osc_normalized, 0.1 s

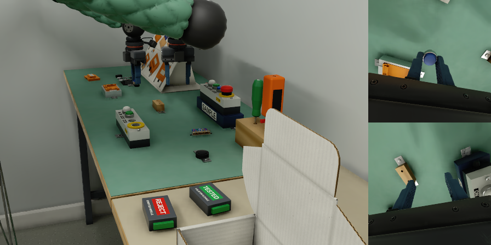R 798 -84 99, -1 -1 -100, 85 -53 -1, 60. L 773 139 64, 0 -1 -100, -26 -97 1, 26. Base. Camera -188 -1269 498, 61 71 -34, 76 -65 0

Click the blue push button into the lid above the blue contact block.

[0.145, -0.002, -0.007, -0.001, 0.001, -0.023, -0.08, -0.087, -0.116, 0.029, 0.012, -0.005, 0.118, 1.00, 0.000, 0.000, 0.000]
